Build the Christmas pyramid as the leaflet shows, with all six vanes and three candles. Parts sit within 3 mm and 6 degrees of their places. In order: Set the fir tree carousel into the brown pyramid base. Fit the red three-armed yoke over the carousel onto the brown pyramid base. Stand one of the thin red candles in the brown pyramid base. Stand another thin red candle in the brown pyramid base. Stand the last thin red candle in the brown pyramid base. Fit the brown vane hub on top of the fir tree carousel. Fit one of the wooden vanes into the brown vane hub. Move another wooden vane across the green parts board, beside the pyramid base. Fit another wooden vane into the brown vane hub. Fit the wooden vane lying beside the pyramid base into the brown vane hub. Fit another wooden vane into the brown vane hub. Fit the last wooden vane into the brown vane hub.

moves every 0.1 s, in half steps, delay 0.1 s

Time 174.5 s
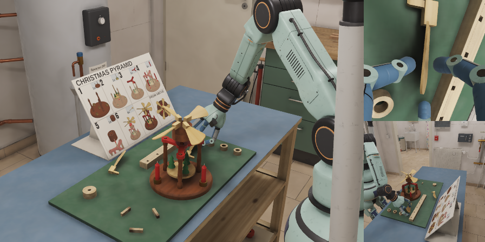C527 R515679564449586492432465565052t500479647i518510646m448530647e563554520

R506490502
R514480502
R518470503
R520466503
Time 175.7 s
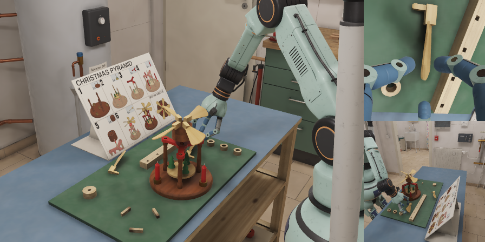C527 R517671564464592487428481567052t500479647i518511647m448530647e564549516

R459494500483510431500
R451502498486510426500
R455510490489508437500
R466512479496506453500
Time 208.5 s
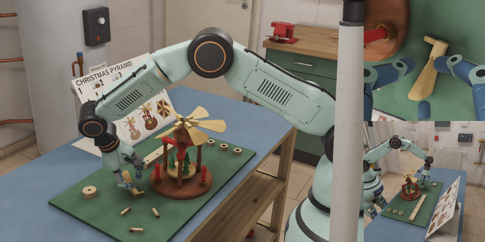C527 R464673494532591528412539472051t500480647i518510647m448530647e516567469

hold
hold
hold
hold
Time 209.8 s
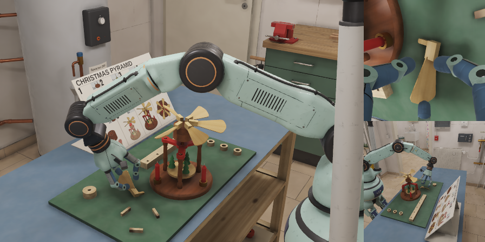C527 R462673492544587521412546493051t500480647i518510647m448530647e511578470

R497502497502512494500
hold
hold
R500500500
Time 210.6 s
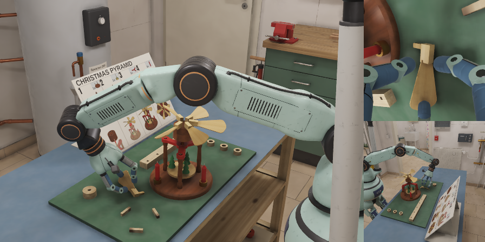C527 R461676492550585517413550503051t500480647i518510647m448530647e509585471

R514514516500498500500
R516510519500494500500
R514510516500490500500
R510506509
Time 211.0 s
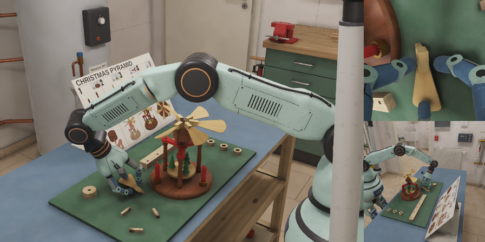C527 R465679496548585519413549501051t500480647i518510647m448530647e510583472

hold
Rm500501500
hold
Rt500505501i497498501m500502500
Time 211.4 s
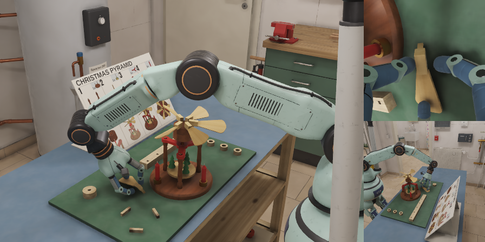C527 R465679496548585520413549499051t500480647i518510647m448529647e510582472

Ri496498500
Rt500506499i496498499m500502499
Rt500504499i494497498
hold
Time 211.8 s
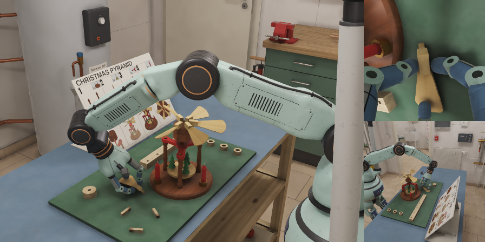C527 R465679496548585520413549499046t500485647i515508647m448531646e510582472

Rt500503499i495497499m499500500
Rt500504499m500499501
Rt500504498i495497498m500498501
Rt500505498
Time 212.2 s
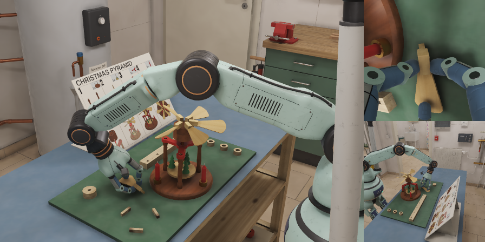C527 R465679496548585520413549499043t500486647i513508647m447530647e510582472

Rt500504498m502498501
Rm503498501
hold
hold
R499498502
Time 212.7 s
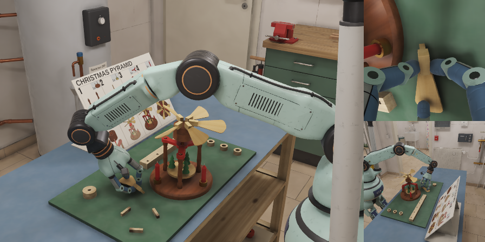C527 R465679496548585520413549499042t500487647i513508647m448528647e510582472

R499494502
R500486500
R500480500t500499500m499502499
R500474500t500498501
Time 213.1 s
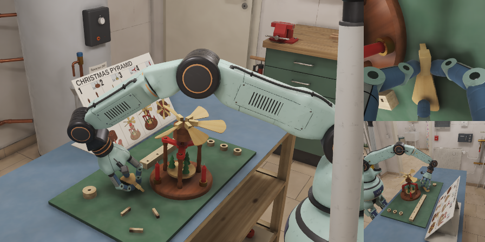C527 R465677496548585520413549499041t500487646i512509647m450528648e511581472

R500472500
R500480500t500501500
Rt500503499
Rt500505498
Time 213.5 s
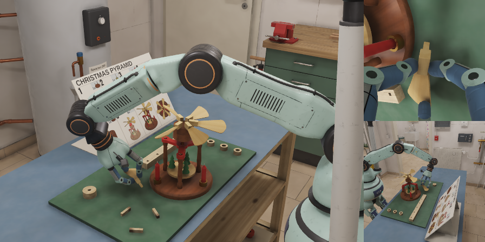C527 R465673497548585520413549499043t500484648i510507646m448530647e512578472

R500500500
R502494501499498502500
R510470501494486507500
R518440501486474515500
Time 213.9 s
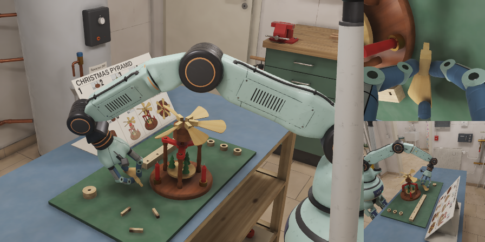C527 R466672497547586520413548497042t500486647i510508646m448530647e512577472

R528406503479460524500
R537384510476450529500
R542378519477444531500
R546384529481440532500
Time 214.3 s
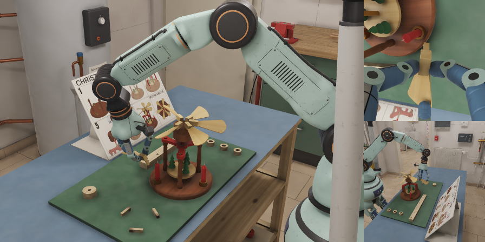C527 R471650498523596518412528462042t500486647i510508646m448530647e529551473

R556390537487438534500
R567398544491438535500
R575420544495442534500
R575444538499448529500
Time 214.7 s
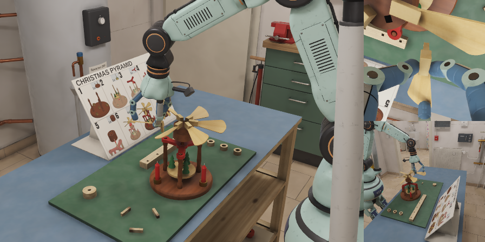C527 R483627506489599512435502424042t500486647i510508646m448530647e560528472

R557478527501464519500
R533504515501480511500
R511510507
R501504502
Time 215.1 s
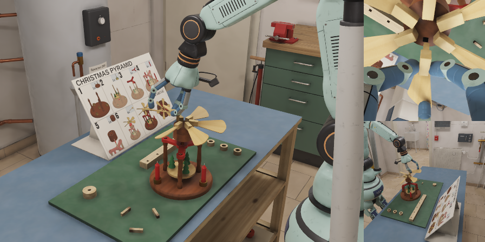C527 R493623511473596508454495411042t500486647i510508646m448530647e577522468

hold
R500500500500498500500
hold
hold
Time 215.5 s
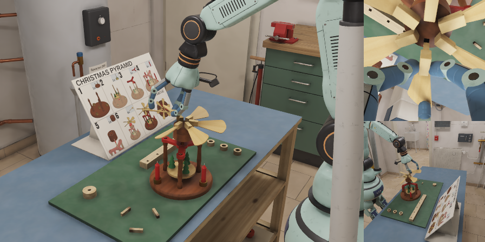C527 R493624512474596508455495411042t500486647i510508646m448530647e577522468

R499508502496500501500
R499514504490500499500
R497516503492500500500
R498516501
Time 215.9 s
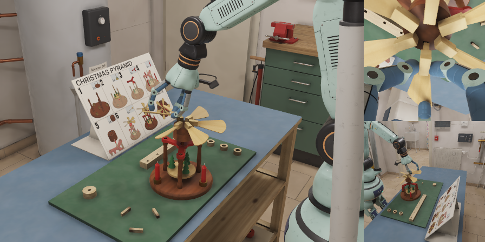C527 R493626512474596503455491411042t500486647i510508646m448530647e576522470

R500518500
R500516500
R500510500
hold
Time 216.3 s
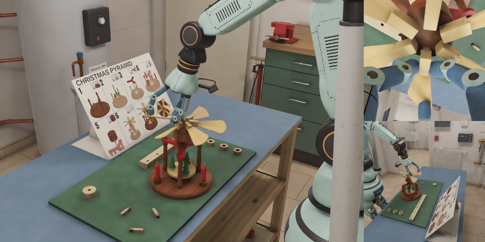C527 R493629512473596503455490411042t500486647i510508646m448530647e574523471

hold
Rt500496499i503502500
hold
Ri503502500
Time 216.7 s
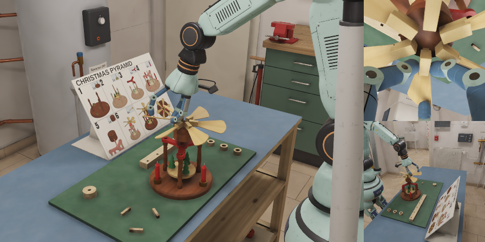C527 R493629512473596503455490411044t500484646i511509646m448530647e574523471

Rt500494500i503501500
Rt500496501i504501500
Ri504501500
Ri504502501
